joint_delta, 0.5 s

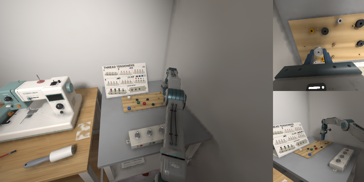R joints 28 64 0 34 3 78 -27, 707 -332 55, 9 1 -100, 2 100 1, 31. Torso joints 444. Base. Camera 10 128 633, 79 -20 -57, -25 -97 0

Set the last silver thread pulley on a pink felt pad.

R512265502870502367481469 B500500500
